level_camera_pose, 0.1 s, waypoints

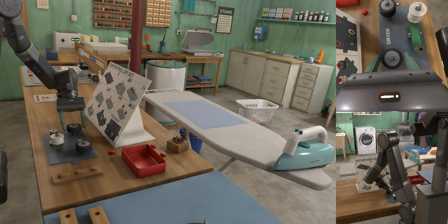R -355 459 1010, 29 79 -54, -88 0 -48, 69. Base. Camera 501, 3 34 94, 100 -9 0
R411615503529579446412500452069 B500500500

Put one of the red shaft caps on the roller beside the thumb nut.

R411606503529579446412500453069
